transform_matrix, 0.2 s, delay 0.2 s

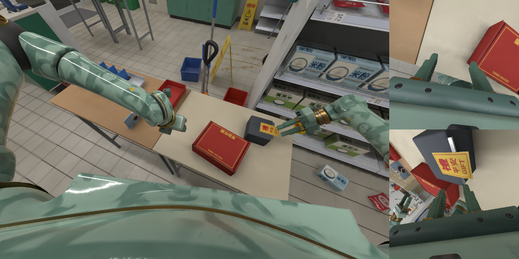R 445 -346 943, -14 70 -70, -28 -70 -65, 35. L 373 120 996, 33 -7 -94, -16 -99 1, 64. Base. Camera 105 8 1449, 51 6 -86, 13 -99 0
right matrix: 0.951 -0.277 -0.139 0.445 -0.102 -0.704 0.703 -0.346 -0.292 -0.654 -0.698 0.943; gripper: 0.035
left matrix: 0.930 -0.162 0.331 0.373 -0.147 -0.987 -0.069 0.120 0.338 0.015 -0.941 0.996; gripper: 0.064
base: 0.000 0.000 0.000

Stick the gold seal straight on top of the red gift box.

right matrix: 0.984 -0.165 -0.074 0.460 -0.059 -0.681 0.730 -0.393 -0.171 -0.714 -0.679 0.936
left matrix: 0.930 -0.162 0.331 0.373 -0.147 -0.987 -0.068 0.120 0.337 0.015 -0.941 0.996
